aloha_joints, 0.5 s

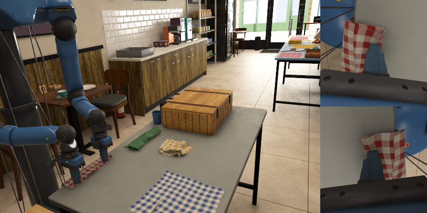R joints -25 -11 102 0 -91 -66, 342 -95 814, 1 0 -100, -100 -2 -1, 0. L joints -26 -11 103 0 -91 -63, 339 87 814, 1 -1 -100, 100 2 1, 0. Torso joints 764. Base. Camera 1139 -663 1451, -49 80 -34, 87 49 -7
[-0.461, -0.190, 1.790, -0.001, -1.585, -1.092, 0.00, -0.433, -0.188, 1.788, 0.000, -1.595, -1.155, 0.00, 0.764, 0.000, 0.000, 0.000]

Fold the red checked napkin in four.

[-0.499, -0.241, 1.829, -0.003, -1.579, -1.072, 0.00, -0.477, -0.250, 1.835, -0.004, -1.581, -1.091, 0.00, 0.763, 0.000, 0.000, 0.000]
